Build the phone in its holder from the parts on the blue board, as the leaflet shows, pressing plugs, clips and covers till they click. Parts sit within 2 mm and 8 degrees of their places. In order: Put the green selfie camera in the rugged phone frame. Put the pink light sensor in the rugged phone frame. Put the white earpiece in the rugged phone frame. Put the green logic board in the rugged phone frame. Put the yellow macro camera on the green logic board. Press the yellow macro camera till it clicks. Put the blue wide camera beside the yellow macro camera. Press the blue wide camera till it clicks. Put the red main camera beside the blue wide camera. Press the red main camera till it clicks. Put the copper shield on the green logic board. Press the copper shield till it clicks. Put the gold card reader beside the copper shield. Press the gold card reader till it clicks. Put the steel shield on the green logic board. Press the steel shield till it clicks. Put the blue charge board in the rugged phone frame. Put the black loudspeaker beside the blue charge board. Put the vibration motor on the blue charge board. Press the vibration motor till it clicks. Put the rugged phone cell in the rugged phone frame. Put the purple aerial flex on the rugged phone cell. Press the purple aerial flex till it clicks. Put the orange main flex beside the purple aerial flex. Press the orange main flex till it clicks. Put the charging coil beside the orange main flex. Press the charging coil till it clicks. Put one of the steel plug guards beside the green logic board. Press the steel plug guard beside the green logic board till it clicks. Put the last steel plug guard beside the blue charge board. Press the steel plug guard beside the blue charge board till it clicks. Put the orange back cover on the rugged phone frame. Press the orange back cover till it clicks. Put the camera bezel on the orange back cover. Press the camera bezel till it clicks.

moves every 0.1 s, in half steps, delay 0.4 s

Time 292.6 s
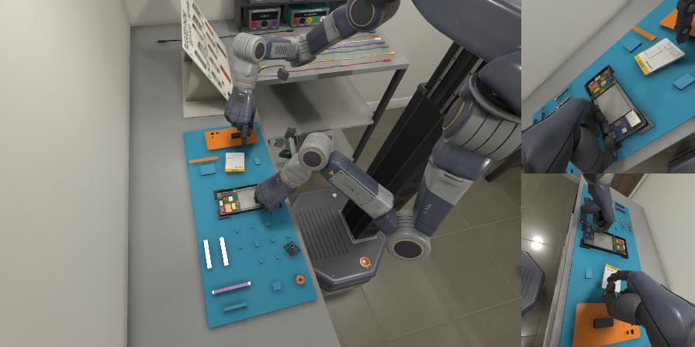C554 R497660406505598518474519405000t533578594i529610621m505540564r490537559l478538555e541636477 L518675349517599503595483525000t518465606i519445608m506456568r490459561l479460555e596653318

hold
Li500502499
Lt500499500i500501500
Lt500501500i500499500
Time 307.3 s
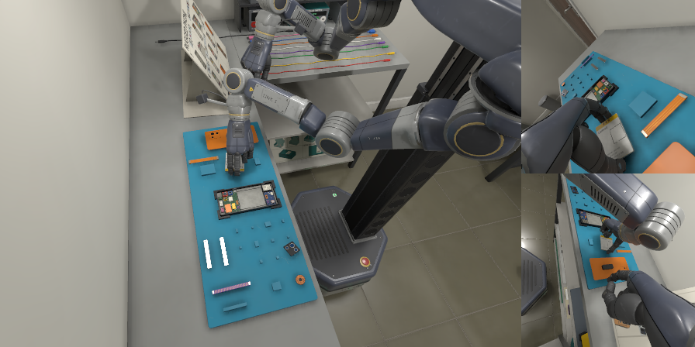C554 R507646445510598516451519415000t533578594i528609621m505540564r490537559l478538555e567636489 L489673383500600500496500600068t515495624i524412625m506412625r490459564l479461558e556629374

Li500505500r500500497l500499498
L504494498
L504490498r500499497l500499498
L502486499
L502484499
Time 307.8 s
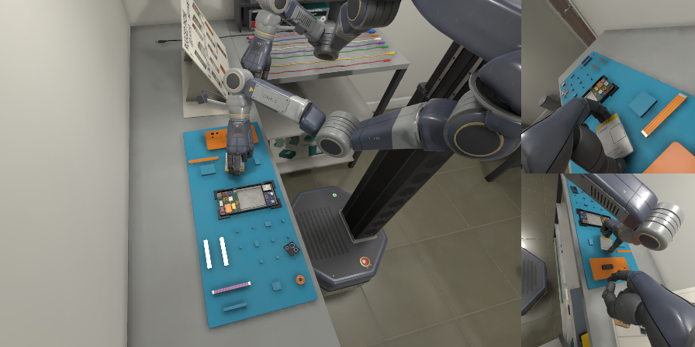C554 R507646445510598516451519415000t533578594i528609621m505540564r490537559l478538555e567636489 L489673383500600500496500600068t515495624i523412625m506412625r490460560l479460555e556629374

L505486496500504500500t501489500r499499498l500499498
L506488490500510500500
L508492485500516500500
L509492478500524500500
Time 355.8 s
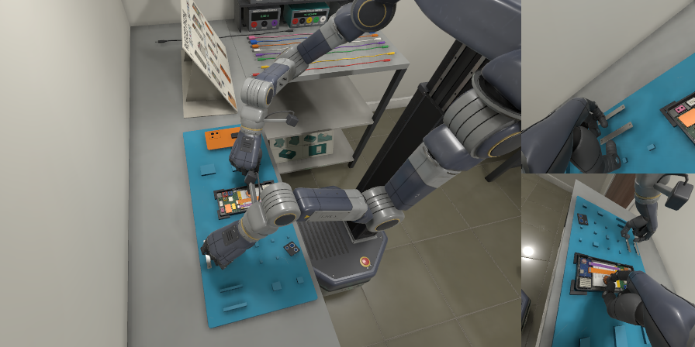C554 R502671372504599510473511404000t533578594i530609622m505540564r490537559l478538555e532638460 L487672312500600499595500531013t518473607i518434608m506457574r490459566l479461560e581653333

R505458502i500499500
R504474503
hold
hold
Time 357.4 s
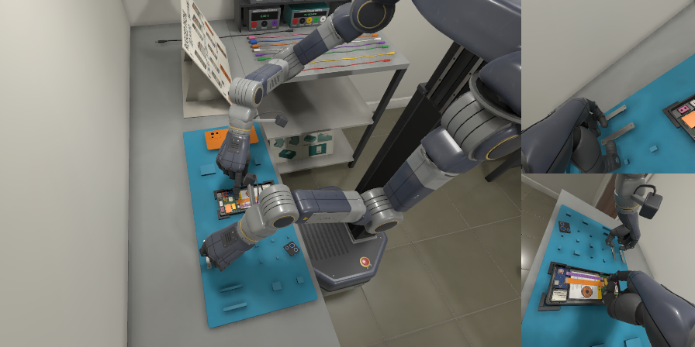C554 R493667364500600500474500404000t533578594i529610621m505540564r490537559l478538555e529637458 L487672311500600500595500531013t518473607i518434608m506457574r490459566l479461560e582653333

R503526501
R503514501
R503506501
R503504501
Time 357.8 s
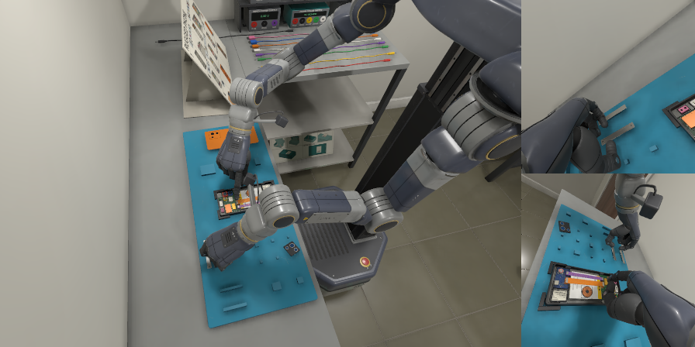C554 R493669364500600500474500404000t533578594i529610621m505540564r490537559l478538555e530638458 L487672311500600500595500531013t518473607i518434608m506457574r490459566l479461560e582653333

hold
R502500504
hold
R502500504i500499500
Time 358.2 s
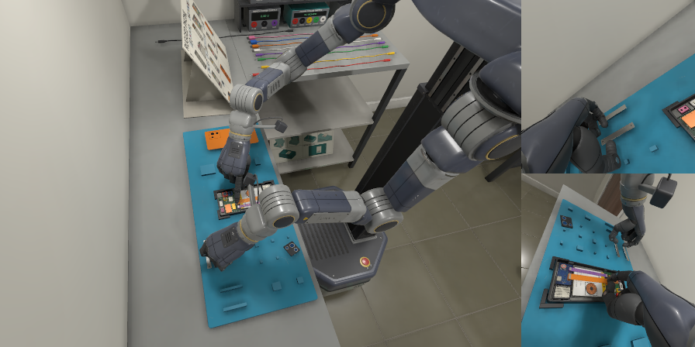C554 R493672364500600500474500404000t533578594i529610621m505540564r490537559l478538555e531639458 L487672311500600500595500531013t518473607i518434608m506457574r490459566l479461560e582653333

hold
R504498503
R503492501
R503484501
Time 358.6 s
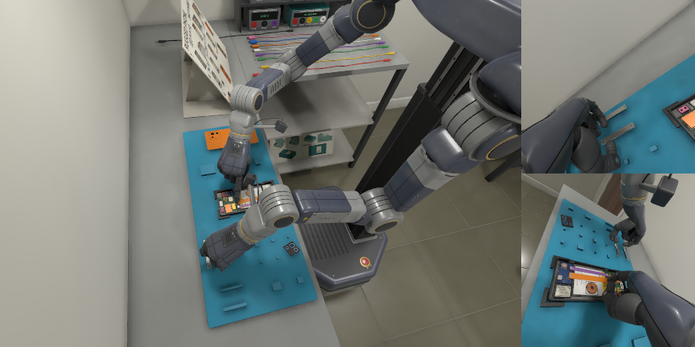C554 R494672365500600500474500404000t533578594i529611621m505540564r490537559l478538555e532639458 L487672311500600500595500531013t518473607i518434608m506457574r490459566l479461560e582653333

R502470499
R502464499
R503474501
hold
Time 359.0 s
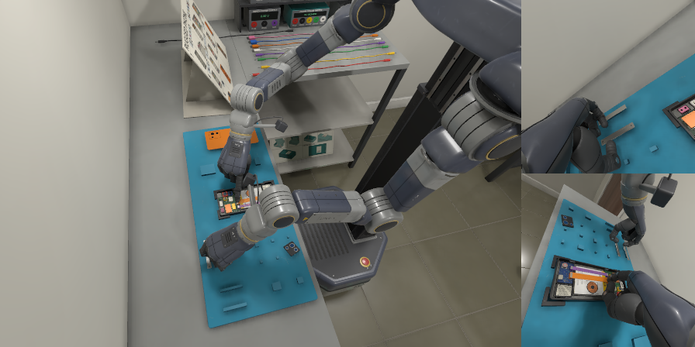C554 R494671365500600500474500404000t533578594i529610621m505540564r490537559l478538555e531639458 L487672311500600500595500531013t518473607i518434608m506457574r490459566l479461560e582653333

hold
hold
R501496521504498498500 L503496505500506500500t499495500i500505500
R504492545506498499500 L503494510500514500500
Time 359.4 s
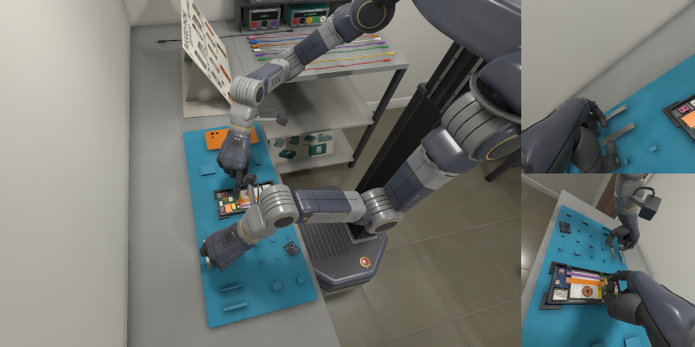C554 R494666365500600500474500404000t533578594i529610621m505540564r490537559l478538555e529637458 L487672311500600500595500531013t518473607i518434608m506457574r490459566l479461560e582653333

R506490568508500498500e516498537 L503492516500520500500t500495500
R509488582512500497500e519496544 L504492522500526500500t500501499i500501499
R508488590512500497500e522496545 L504492527500532500500t500500499i500502499m500500498r500500498l500500498
R508488590512500497500 L502494528501534502500t500501500i500501500m500500501r500501500l501500500
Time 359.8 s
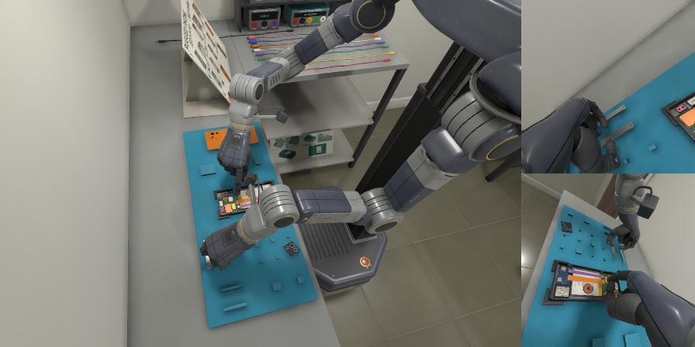C554 R494665370501600502474502403000t533578594i529610621m505540564r490537559l478538555e530637460 L487672312500600500596500526008t517470607i518437608m506457574r490459566l479461560e582653333

R510488589513500496500 L503494530501536502500t500500499i500503499m500500499r500500499l500500499
R509488587513500496500 L505494529500536500500t500499500i500500501m500500501r500500501l500500501
R506490573512500497500 L505496529500536500500i500499500e490496503
R506492553508500498500 L505498529500536500500i500499500
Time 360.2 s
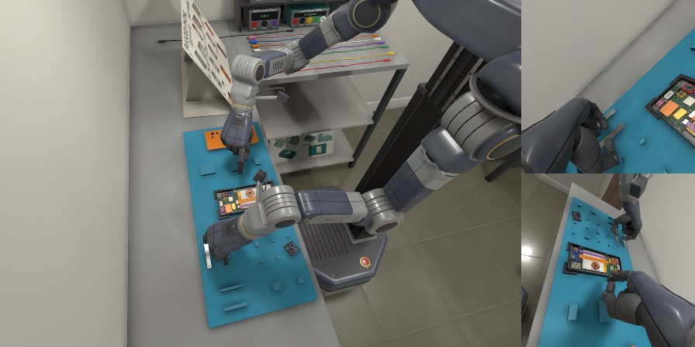C554 R495663389503599510474510404000t533578594i529610621m505540564r490537559l478538555e536637470 L487671317500600500600500504006t517469606i518439608m507457573r490460565l479461559e581653332

R505494529 L505498529500536500500
R502498508502500499500 L504498527502534499500
L504498527502534499500
L505498529500536500500
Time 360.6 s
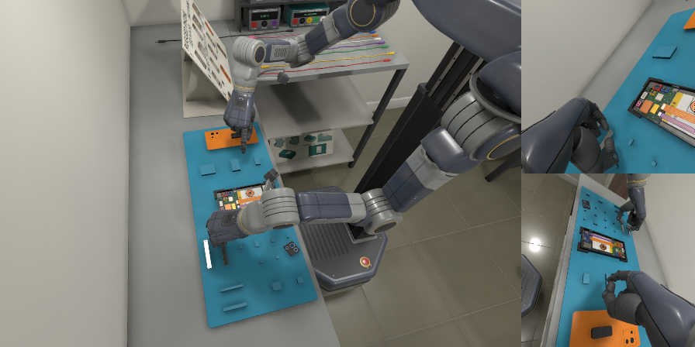C554 R496661405505598517474518405000t533578594i529610621m505540564r490537559l478538555e541636477 L488670324499600499597500477005t517468606i518439608m507457574r490460566l478461559e580652332

R503498501 L505500529500536500500
R503498501 L505500529500536500500
L505500529500536500500
L505500529500534500500
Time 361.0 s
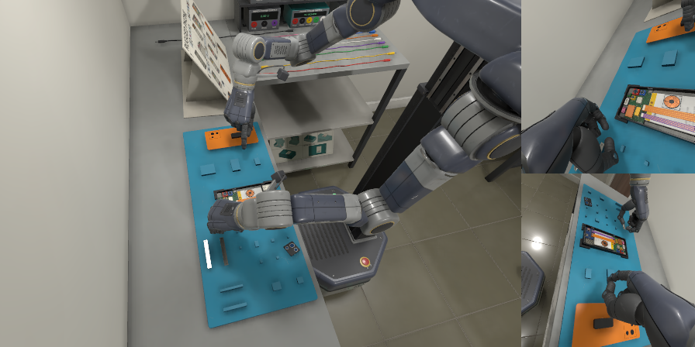C554 R496661406505598518474519405000t533578594i529610621m505540564r490537559l478538555e541636477 L489670330500600500588500452005t517468606i518439608m507457574r490460566l478461560e577651331

L505502529501534502500
L506504530502536499500
L505502529502536499500
L505502529500536500500
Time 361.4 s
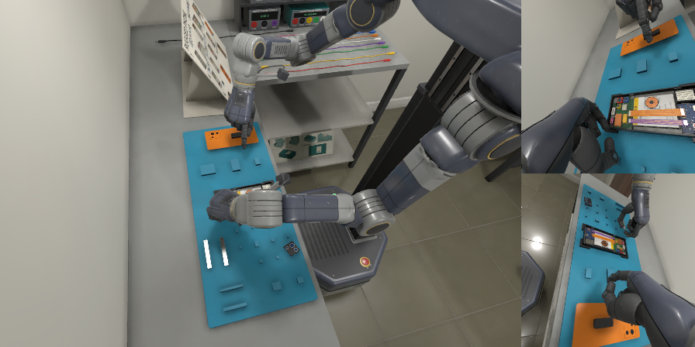C554 R496660406505598518474519405000t533578594i529610621m505540564r490537559l478538555e541636477 L489670336500600499572500430005t517468606i518439608m507457574r490460566l478461560e574650330

L506504526500532500500
L505504524500528500500
L504504518500522500500
L503504512500516500500
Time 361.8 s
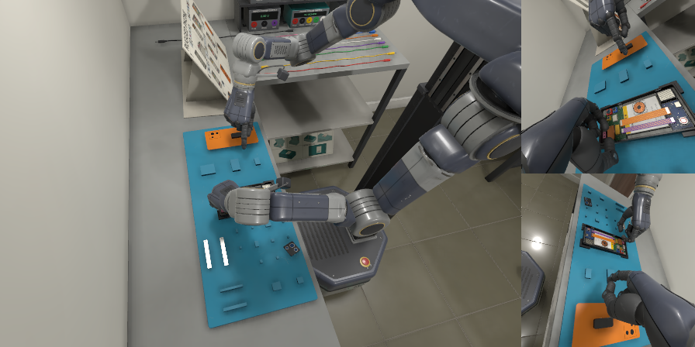C554 R496660406505598518474519405000t533578594i529610621m505540564r490537559l478538555e541636477 L490671343500600500550500413005t517468606i518439608m507457574r490460566l478461560e570648329

L503504505500508500500
hold
hold
hold
